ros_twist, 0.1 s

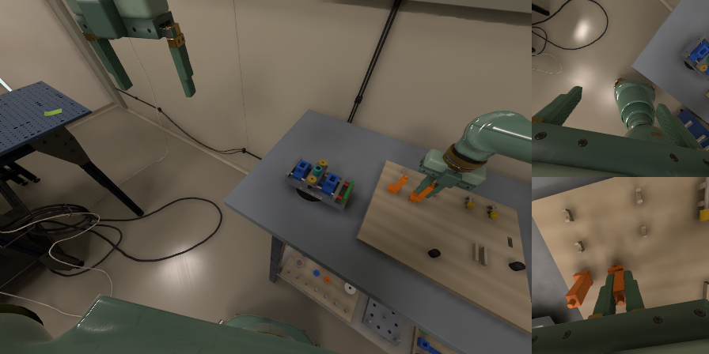R 547 -368 63, 0 0 -100, -39 -92 0, 13. L 444 259 358, 0 0 -100, 0 -100 0, 110. Base. Camera 162 14 514, 61 12 -78, 19 -98 0

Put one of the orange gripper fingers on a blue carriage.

right_twist: {linear: {x: -0.005, y: -0.001, z: 0.065}, angular: {x: 0.00, y: 0.00, z: 0.00}}
right_gripper: {position: 0.000}
left_twist: {linear: {x: 0.000, y: 0.000, z: 0.000}, angular: {x: 0.00, y: 0.00, z: 0.00}}
left_gripper: {position: 0.110}
cmd_vel: {linear: {x: 0.000, y: 0.000}, angular: {z: 0.00}}
